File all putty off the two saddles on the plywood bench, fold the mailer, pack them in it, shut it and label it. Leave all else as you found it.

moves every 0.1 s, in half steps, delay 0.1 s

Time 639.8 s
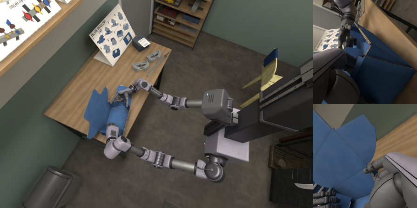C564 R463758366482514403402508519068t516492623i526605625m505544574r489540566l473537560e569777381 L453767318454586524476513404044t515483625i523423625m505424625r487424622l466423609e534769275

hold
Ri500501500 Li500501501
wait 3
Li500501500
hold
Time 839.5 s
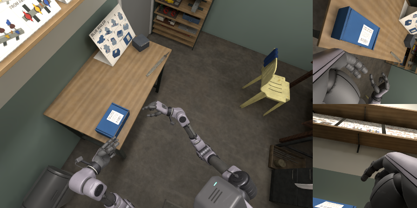C564 R511741347409541490458416535039t515509624i524584626m505544574r489540566l473537559e614772288 L472702289575491565525413458079t515501624i525406625m505406625r489460566l473463559e486745209

hold
hold
hold
hold
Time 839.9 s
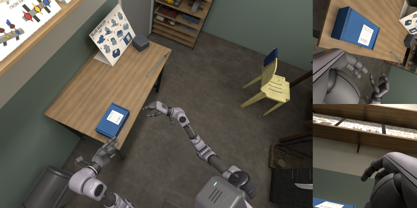C564 R511741347409541490458416535039t515509624i524584626m505544574r489540566l473537559e614772288 L472702289575491565525413458079t515501624i525406625m505406625r489460566l473463559e486745209

hold
hold
hold
hold
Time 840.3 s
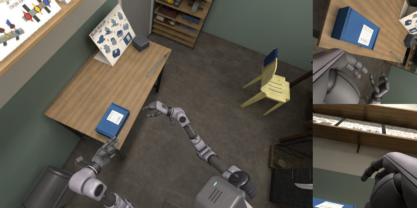C564 R511741347409541489458416535039t515509624i524584626m505544574r489540566l473537559e614772288 L472702289575491565525413458079t515501624i525406625m505406625r489460566l473463559e486745209

done
